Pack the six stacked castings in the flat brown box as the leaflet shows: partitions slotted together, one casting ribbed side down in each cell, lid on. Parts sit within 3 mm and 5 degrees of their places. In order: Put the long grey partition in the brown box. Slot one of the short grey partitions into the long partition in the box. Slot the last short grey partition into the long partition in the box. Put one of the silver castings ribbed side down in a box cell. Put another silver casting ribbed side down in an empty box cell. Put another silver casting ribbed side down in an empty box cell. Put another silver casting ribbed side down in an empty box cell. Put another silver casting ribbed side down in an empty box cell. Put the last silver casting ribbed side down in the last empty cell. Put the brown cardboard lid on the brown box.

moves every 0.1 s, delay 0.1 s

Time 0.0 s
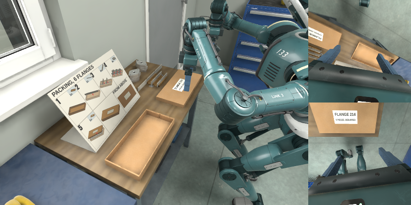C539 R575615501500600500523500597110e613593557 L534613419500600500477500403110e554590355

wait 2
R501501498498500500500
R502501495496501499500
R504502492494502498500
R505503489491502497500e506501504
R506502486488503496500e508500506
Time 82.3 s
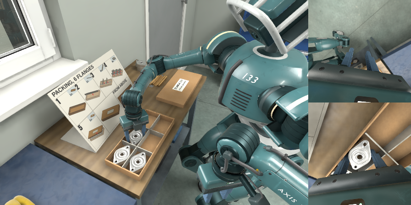C539 R479671397500600500589500546063e503620468 L539631312500600500402500479037e595593265

R500503500500500500504
hold
hold
R500496500
R500491500
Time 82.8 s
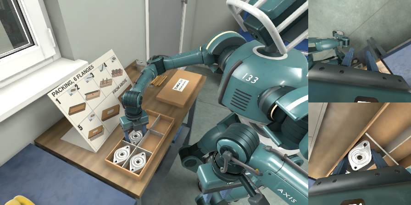C539 R479672396500600500589500546067e503620468 L539631312500600500402500479037e595593265

R500489501
R500489500e498493501
R500492500500490500500e497491500
R500496500500472500500
R500499500500460500509
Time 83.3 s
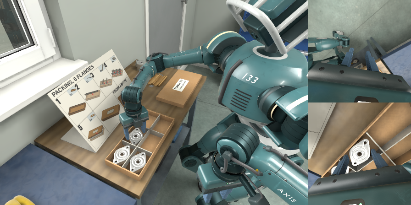C539 R479667397500600500578500563067e502616469 L539631312500600500402500479037e595593265

R500500500500457500500
R500500500500456500500
R500500500500456501500e498493500
R500501500500466501500
R500503500500484500500
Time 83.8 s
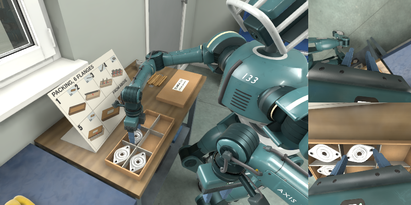C539 R479667397500600500511500599076e501614469 L539631312500600500402500479037e594593265

R500504500
R501504500
R501504500500504500500
R500503500500509500500
R501503500500515499500
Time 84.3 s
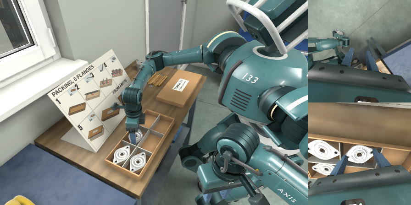C539 R479668397499600501514499599076e501614468 L539631312500600500402500479037e594593265

R501503500499520499500
R501503500499521499500
R500503500500519500500
R500503500500514500500
hold
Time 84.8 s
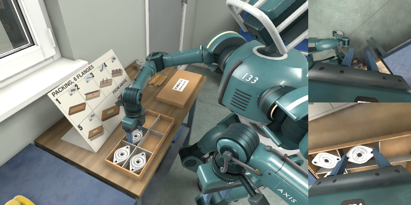C539 R479668397500600501546499589076e502616468 L539631312500600500402500479037e594593265

hold
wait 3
R502503500499503500500
R502502500499505500500
R502503500499505499500
R501503500499504499500
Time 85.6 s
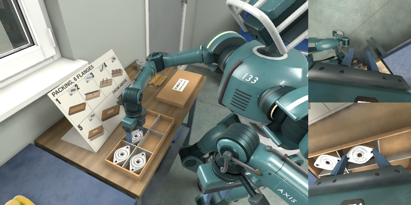C539 R479668397500600501550500586076e502616468 L539631312500600500402500479037e594593265

hold
hold
hold
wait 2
R501488500e498491502
R502475503
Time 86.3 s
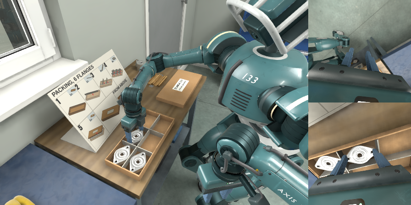C539 R479666397501600500552499585076e501615469 L539631312500600500402500479037e595593265

R504471517
R507475533500498500500
R508485543500497500500
R509493548500497500505
R510497550500497500500
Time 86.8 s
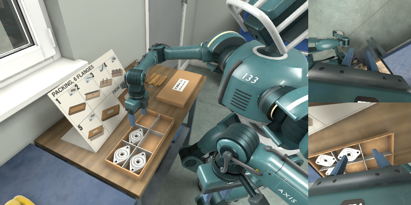C539 R483656415500600500549500587076e506610486 L539631312500600500402500479037e595593265

R509497551500497500504
R508497551501497500500
R506497551501497500500
R506498551500497499500e532487538
R505498551500497499500
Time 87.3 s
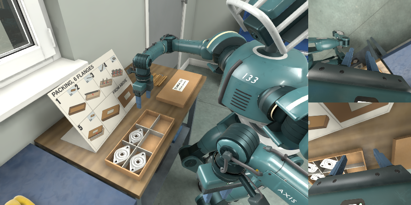C539 R488654443500600499544500590080e522606510 L539631312500600500402500479037e595593265

R504497551501496500500
R503497551501496500500
R501497551500497500500
R501498552500497500500
R500498552500497500500
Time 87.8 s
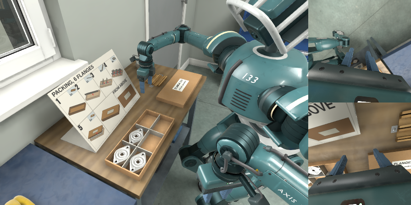C539 R489653472500600499538501593080e543599525 L539631312500600500402500479037e595593265

R499498551501497500500
R498498550501497500500
R497498551500497500500
R497498551500497500500
R496498551501497500500
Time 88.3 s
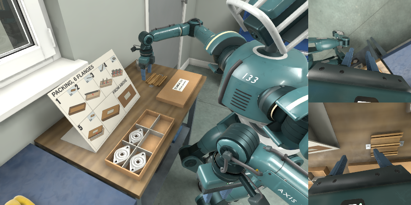C539 R488651501500600499532501595080e558593530 L539631312500600500402500479037e595593265

R494498551501497500500
R493498551500497500500
R493499550500497501500
R492499551501497501500
R490499551501497500500
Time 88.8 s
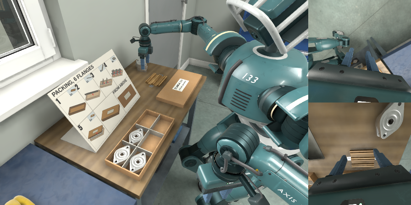C539 R485650529500600499527501596080e560592531 L539631312500600500402500479037e595593265

R489499549501496500500
R489500549501496500500
R489502547501497501500
R493510530
R496517513501499500500
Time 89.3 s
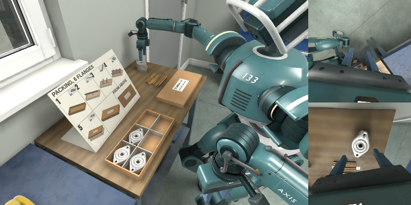C539 R480652554500600499522501598080e552596528 L539631312500600500402500479037e595593265

R498514504
hold
hold
hold
hold
R496509497500501500496
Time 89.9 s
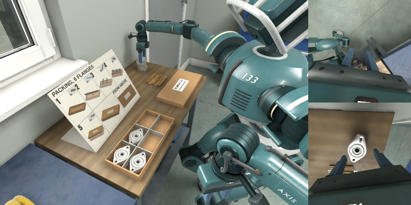C539 R480655555500600500521500598080e550597528 L539631312500600500402500479037e595593265

R492518495
R494520496
R498515499
R500509500
hold
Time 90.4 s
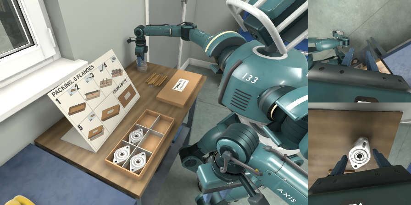C539 R478664553500600500522500598076e548599527 L539631312500600500402500479037e595593265

hold
R500499500500500500460
R500500500500500500460
R500500500500500500460
R500500500500500500460
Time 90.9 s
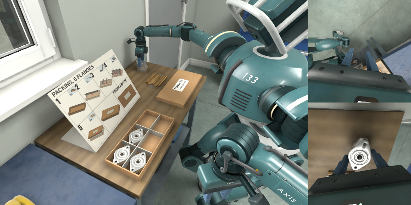C539 R478664553500600500522500598064e548599527 L539631312500600500402500479037e595593265

R500499500500500500490
R500493500500500500490
R500485500500500500490
R500479500
R500478500
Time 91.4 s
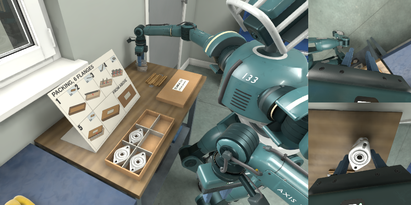C539 R478660553500600500522500598063e548598527 L539631312500600500402500479037e595593265

R500486500
hold
hold
hold
R505499486500503500500
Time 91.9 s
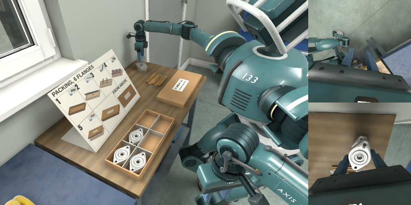C539 R478655553500600500522500598063e548598527 L539631312500600500402500479037e595593265

R510498470500505500500
R515497458500506500500
R517498450499508500500
R517498447499509499500
R516498446499508499500
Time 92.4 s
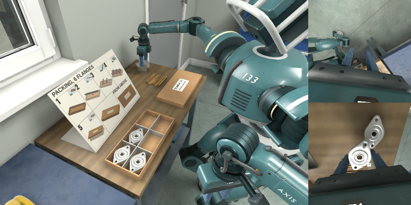C539 R485654530500600501534500594063e560592531 L539631312500600500402500479037e594593265

R515498446499508500500
R514498447499508500500
R513499446499508499500
R512499447500508499500
R511500446500508500500
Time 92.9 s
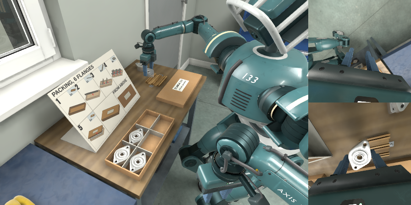C539 R492653501500600500548499588063e561591531 L539631312500600500402500479037e594593265

R510500446499508500500
R509500446499508500500
R508500446499509499500
R507499447499509499500
R506500445500508500500e462518484
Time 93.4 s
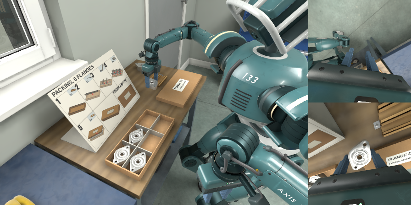C539 R497653471501600500562500579063e547599527 L539631312500600500402500479037e594593265

R505501445500508500500e459517479
R504500446500508500500e458521473
R504501447500508500500e458521467
R503502446499508500500
R501501445499509500500
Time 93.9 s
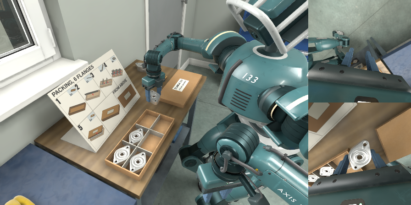C539 R499654440500600500573500568063e523610510 L539631312500600500402500479037e594593265

R500501447500509499500
R499501446500508500500
R499502445499508500500
R498502445499508500500e476503450
R497502446499508500500e479494451
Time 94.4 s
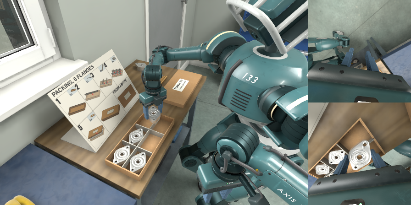C539 R498655410501600500583499555063e506616483 L539631312500600500402500479037e594593265

R495502446499508500500e483492451
R495504450500507500500
R497512467500505501500
R498518484499503501500
R499514495
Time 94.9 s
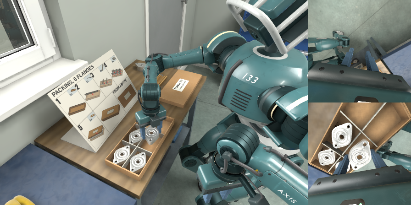C539 R496661388500600500589500545063e501617462 L539631312500600500402500479037e595593265

hold
hold
hold
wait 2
R499507501
R499514502
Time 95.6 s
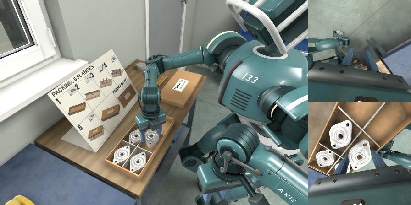C539 R496662388500600500589500546063e501618463 L539631312500600500402500479037e595593265

R500517501
R500517500
R500514500
R501509500
R501504500
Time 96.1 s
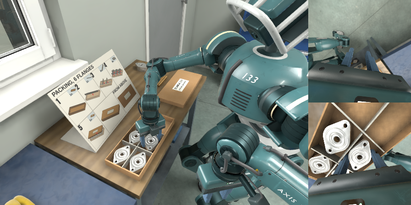C539 R496671388500600500589500545063e503622463 L539631312500600500402500479037e595593265

R500501500
hold
hold
R500500500500500500514
R500500500500500500504
hold
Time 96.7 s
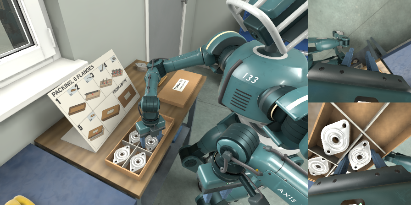C539 R496672388500600500589500545069e503622463 L539631312500600500402500479037e595593265

hold
R500499500
R500491500
R500485500500497500500
R500489499500481500500
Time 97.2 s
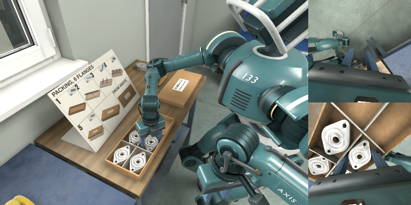C539 R496669388500600500589500546067e502620463 L539631312500600500402500479037e595593265

R500496500500465500509e497491501
R500500500500458500500e497490501
R500500500499456500500
R500500500499456500500
R500501500500459500500
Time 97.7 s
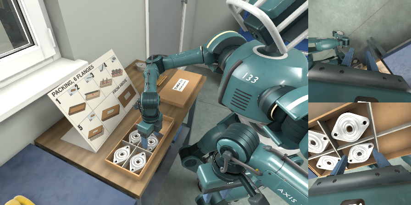C539 R496667388500600500538500593076e501616464 L539631312500600500402500479037e595593265

R500502500500476500500
R500503500500492500500
R500504500
R500504500500501500500
R500503500500506500500
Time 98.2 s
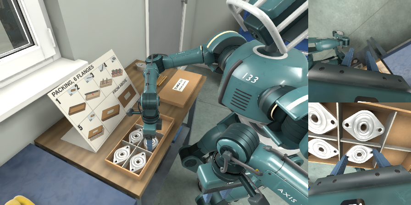C539 R496668388500600500509500600076e501616463 L539631312500600500402500479037e595593265

R501503500500513500500
R502503500500519500500e500501501
R501503500499521500500
R501503500499520499500
R500503500500517499500
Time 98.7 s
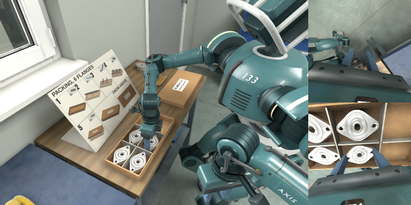C539 R496668388500600500536500593076e501617463 L539631312500600500402500479037e595593265

R501503500500510500500
hold
hold
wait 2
R500503500499503499500
R500502500499505499500
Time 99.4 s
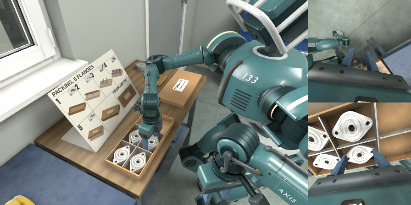C539 R496668388500600501547500588076e501617463 L539631312500600500402500479037e595593265

R500502500499505500500
R500502500500504500500
hold
hold
hold
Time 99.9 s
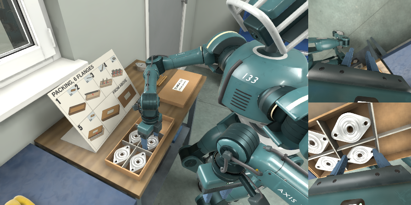C539 R496668388500600501553500585076e501618463 L539631312500600500402500479037e594593265

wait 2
R501487500
R501473503
R500471519499499500500
R499477536500497500500
R499486547500496500500
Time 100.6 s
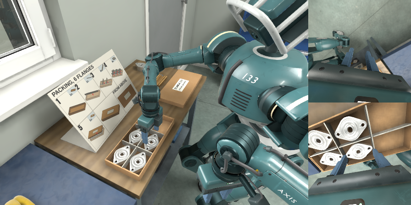C539 R496658394500600500552500586076e501613471 L539631311500600500402500479037e595593265

R499494552500495500505e514492550
R499498553500495500500e518490550
R498498553500495500500
R498498553500495500500
R497498553501496500500
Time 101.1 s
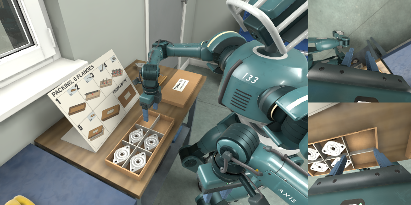C539 R495655423500600499543501590081e513609499 L539631312500600500402500479037e595593265

R496498554501496500500
R496498553501495499503
R496498553500495500500
R495499552500495500500
R495499552501495500496
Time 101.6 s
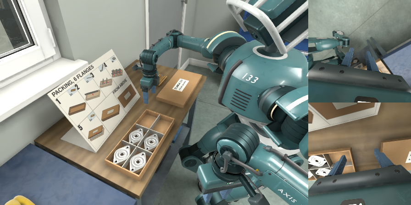C539 R493654453500600499535501594084e534603520 L539631312500600500402500479037e595593265

R494499553501496500500
R494499553500496500500
R494499552500495500500
R492500553501495500500
R492500552501495500500
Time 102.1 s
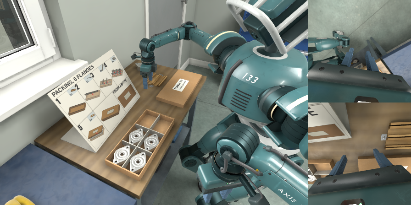C539 R490653482500600499526501597080e552596528 L539631312500600500402500479037e595593265

R492500553500495501500
R492500553500495501500
R491500552501495500500
R490500553501495500500
R490501553501495500500
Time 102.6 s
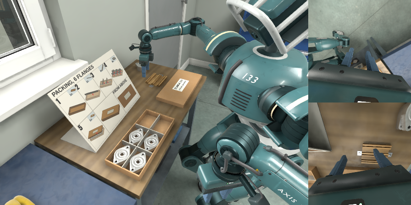C539 R486653512500600499517500599080e559593530 L539631312500600500402500479037e595593265

R490501551501496500500
R489501552500495501500
R488501551500495501500
R488502551501495500500
R488504548501495500500
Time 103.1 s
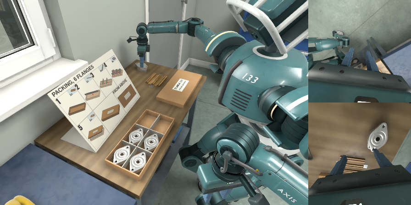C539 R481654541500600499508501600080e553595529 L539631312500600500402500479037e595593265

R492512533
R496519514
R498514504
hold
hold
